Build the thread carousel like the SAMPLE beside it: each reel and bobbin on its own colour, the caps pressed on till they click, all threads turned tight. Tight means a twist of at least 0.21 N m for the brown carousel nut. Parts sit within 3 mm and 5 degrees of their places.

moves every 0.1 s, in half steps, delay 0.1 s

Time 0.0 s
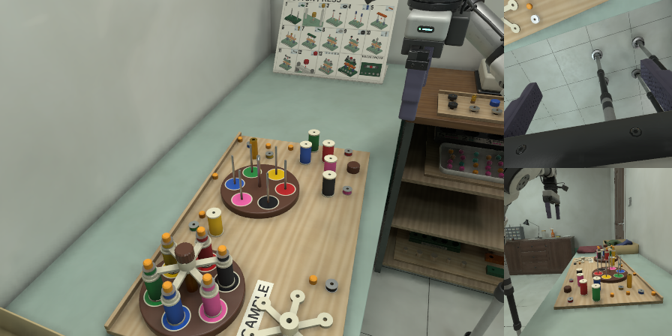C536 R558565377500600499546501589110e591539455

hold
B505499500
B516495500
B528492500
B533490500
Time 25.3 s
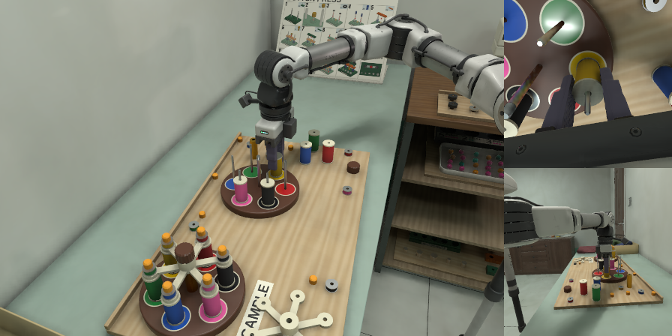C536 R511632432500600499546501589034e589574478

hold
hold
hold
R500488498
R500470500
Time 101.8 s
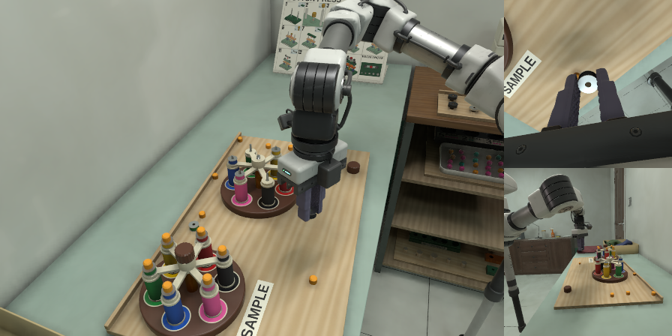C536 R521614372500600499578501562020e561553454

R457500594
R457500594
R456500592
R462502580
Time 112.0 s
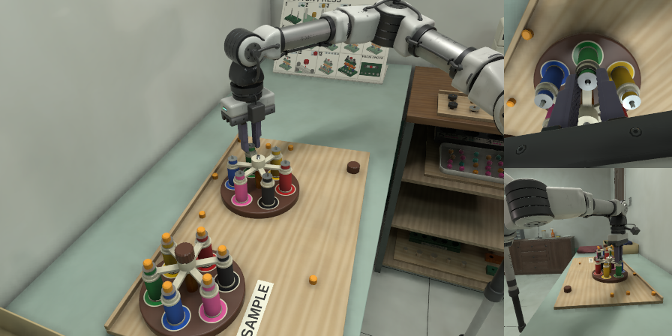C536 R496622435501600499586500551020e579563472

hold
hold
hold
hold
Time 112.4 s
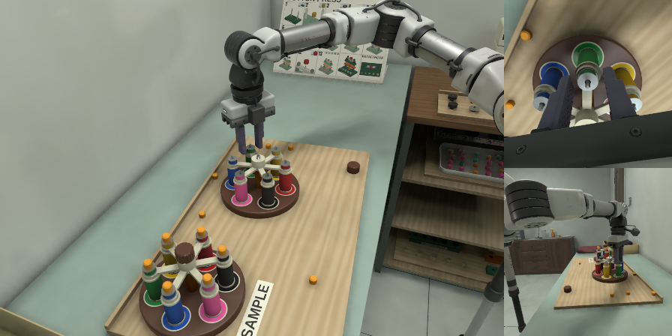C536 R496623435501600499586500551034e579564472

R500500500
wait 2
R500484500
R501466504500500500495
R505454517
R513458536
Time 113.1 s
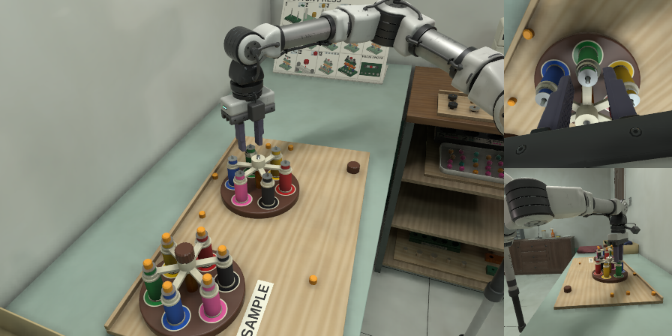C536 R496619436501600499586500551034e579563472

R522480565
R531508588
R534540593
R533562587
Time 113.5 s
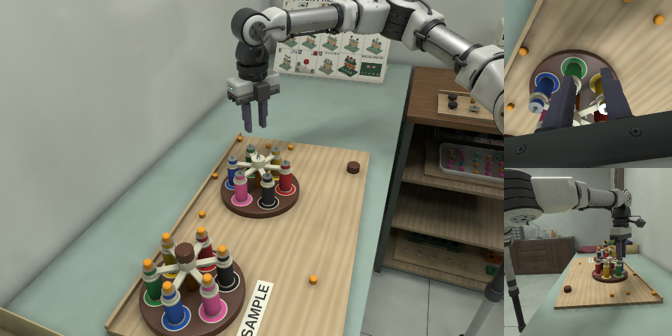C536 R501615448500600499586500551029e587561475

R529576580
R523578569
R515562546
R508538521
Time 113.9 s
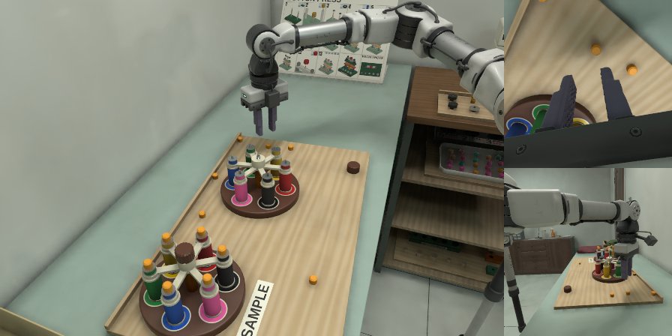C536 R507630465501600499586500551029e596569480

R503516507
R500506502
R500502502
hold
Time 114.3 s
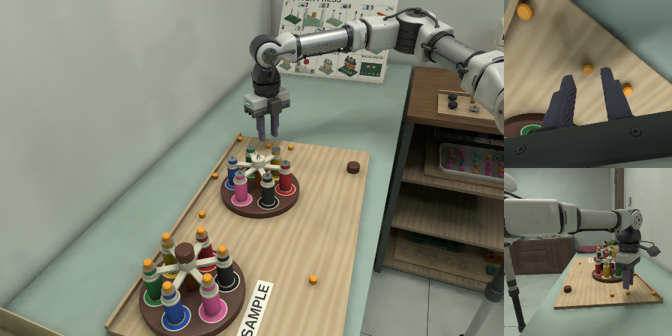C536 R508635468501600499586500551029e597572481

R500500500
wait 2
R500504500
R500512500
R500526498
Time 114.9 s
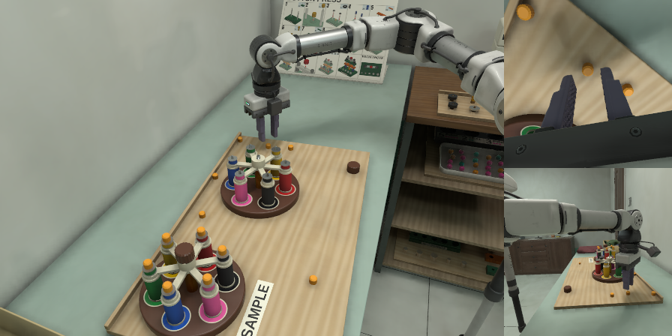C536 R508635468500600499586500551029e597572481

R498534498
R500528500
R500518502
hold
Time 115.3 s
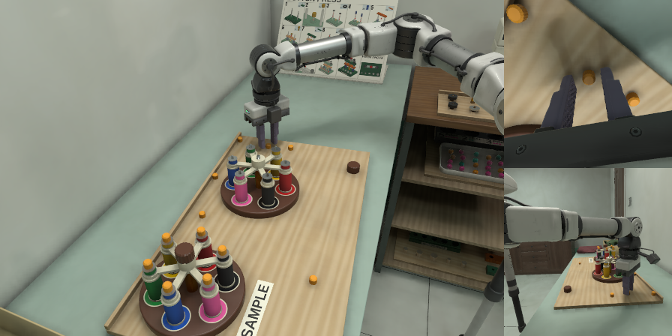C536 R508641468501600499586500551029e597575481

R500502500
R500500500500500502471
R500500500
R500500500500500500500
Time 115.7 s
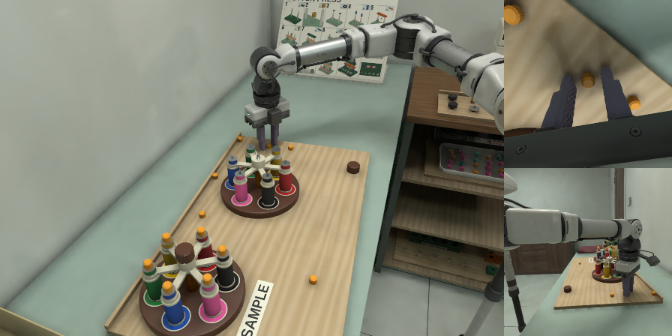C536 R508642468500600499586500551029e597575481

hold
hold
hold
hold
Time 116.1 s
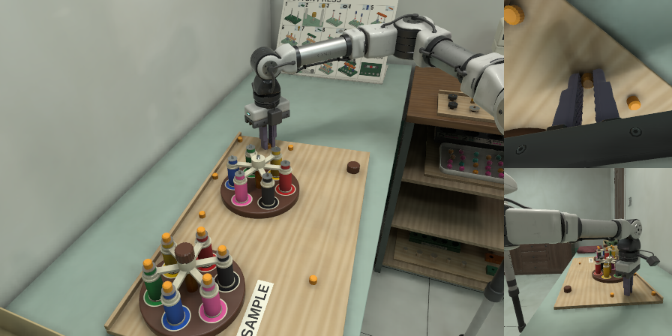C536 R508642468500600499586500551013e597575481

hold
R500482500
R499460496
R495432483
R489412465
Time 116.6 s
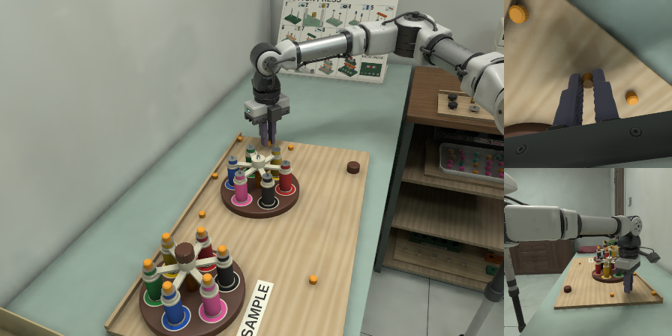C536 R508638468500600499586500551013e597573481

R482406446
R476414429
R470436414
R466458405
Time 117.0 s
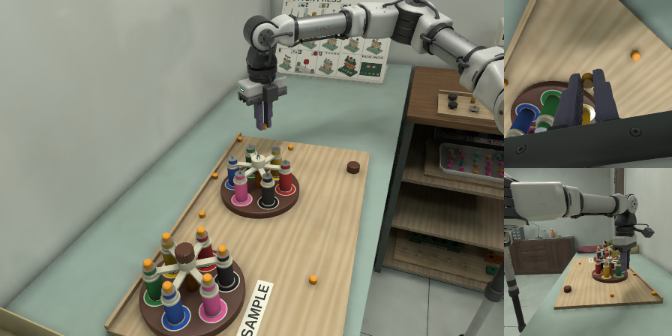C536 R504620457500600499586500551013e592564478

R466480407
R470496418
R480506449
R492508477
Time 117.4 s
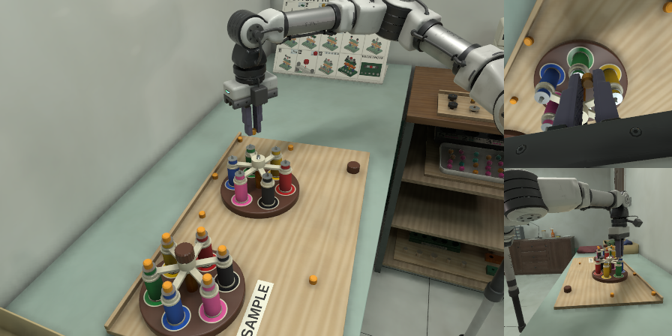C536 R497614439500600499586500551013e581560472

R497506493
R500504498
hold
hold
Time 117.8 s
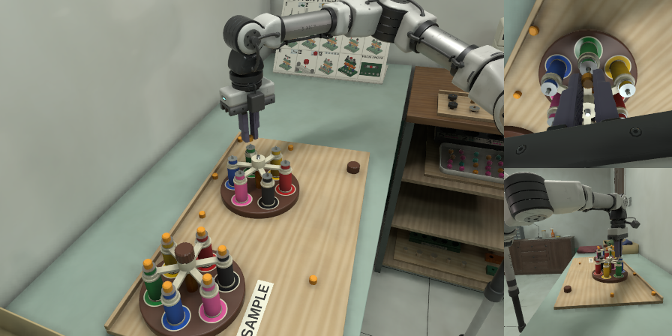C536 R496615435500600499586500551013e579560471

hold
R500504500
R500508502
R500514502
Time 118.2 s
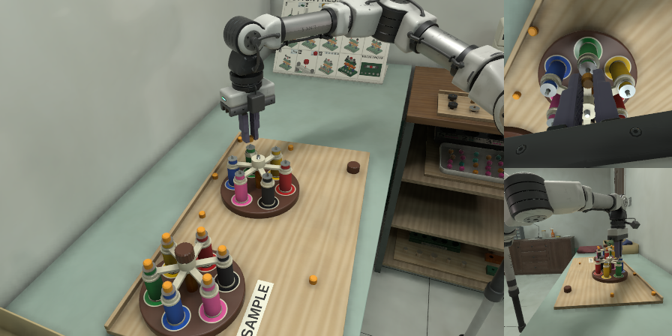C536 R496616435500600499586500551013e579561471

R498518500
R498518500
R500512500500500500513
hold
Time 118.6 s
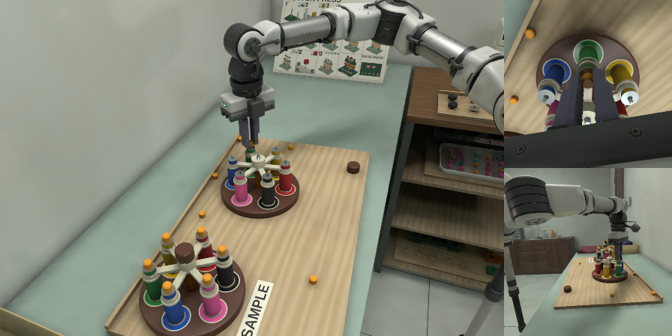C536 R496619436500600499586500551013e579562472

R500502500
hold
hold
hold
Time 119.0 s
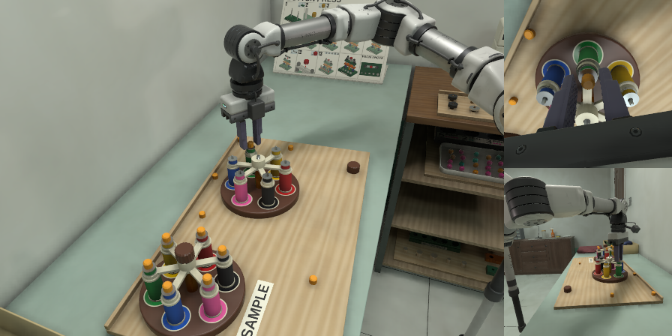C536 R496620436500600499586500551026e579563472

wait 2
R500488500
R502476502500500500503
R508472509
R518476521
R538486542
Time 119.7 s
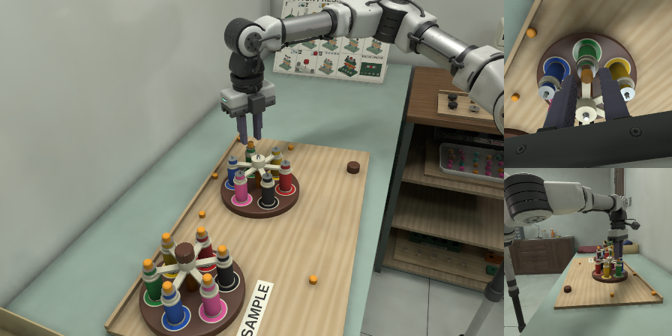C536 R497616436500600499586500551028e580561472

R556498559
R564512569
R566526571
R562546568
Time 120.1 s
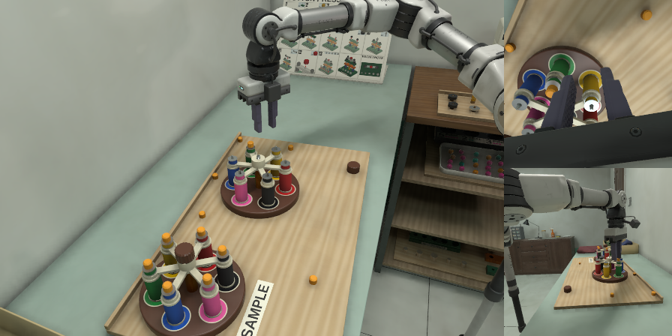C536 R507615447500600499586501551029e592561477

R557562563
R549572554
R543572545
R528554529
